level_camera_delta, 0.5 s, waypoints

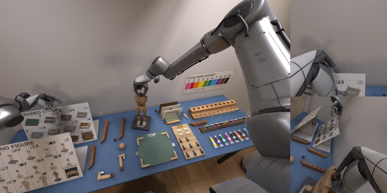R -29 465 537, 1 100 -1, -98 1 18, 11, tips 15 31 134, 17 69 135, 7 47 73, -11 43 65. L -505 462 429, 51 82 27, 49 -2 -87, 34, tips 13 -16 134, 17 -86 136, 7 -47 80, -11 -43 71. Base. Head -13 42. Camera 804, 0 67 74, 100 0 0

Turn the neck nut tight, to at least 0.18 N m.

R497499501501611501489t501514496i502487496m500501495r500502496 L499501500500500500500t500501500i501500500m500500500r500500500 B500500500 E500500
